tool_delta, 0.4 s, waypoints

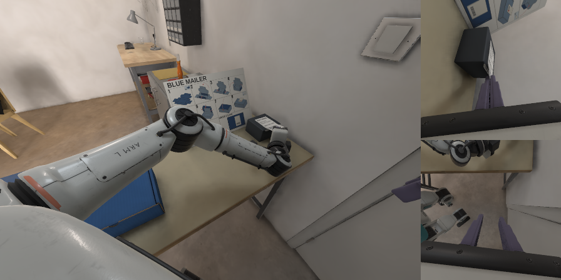R 387 250 135, -9 99 14, 94 3 35, 40. L 295 388 498, 37 21 90, -1 -97 23, 0. Base. Camera 472, 0 67 74, 100 0 0

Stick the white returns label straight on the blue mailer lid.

R500500500 L503539493506497486499 B500500500
